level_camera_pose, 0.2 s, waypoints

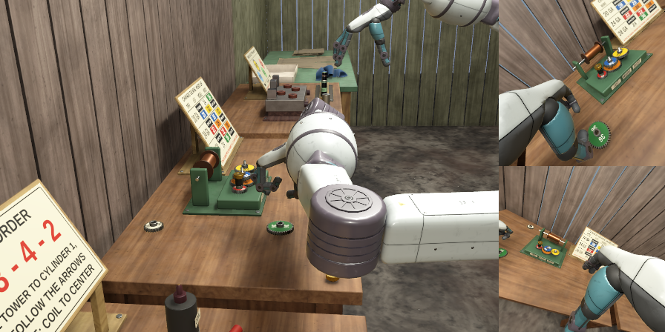R 330 252 1593, 0 100 0, -95 0 32, 119, tips 21 -14 152, 30 130 154, 6 130 155. L 53 537 1239, -1 100 2, 91 2 -41, 26, tips 24 -26 133, 25 -90 135, 9 -54 93. Camera 1483, -1 34 94, 100 4 0
R583563648500600500405500532119t500500500i500500500m500500500 L513634560499600502591502459026t500500500i500500500m500500500

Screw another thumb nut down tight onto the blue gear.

L521637547500600500596500473027i500500499
